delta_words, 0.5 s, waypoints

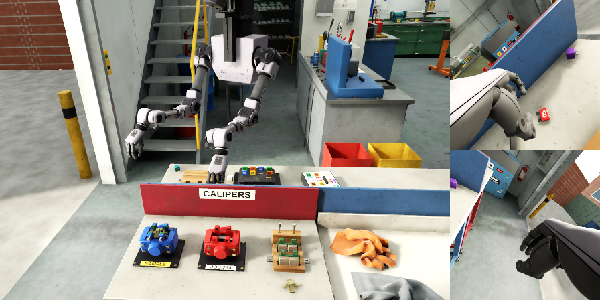R -497 771 1504, -6 100 -7, -52 -9 -85, 20, tips 15 29 124, 22 64 125, 5 64 125, -11 40 66, -27 38 59. L -72 794 1239, 0 100 1, 32 -1 95, 23, tips 16 -20 109, 23 -73 109, 5 -43 74, -11 -40 66, -27 -38 59. Base. Camera 884, -1 45 89, 100 3 0

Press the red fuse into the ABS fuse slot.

R right 0 open 1t500500499i500500500m500501500r500500500 L right 2 down 50 ccw 1t500500500i500500500m500500500r500500499l500500500 B500500500
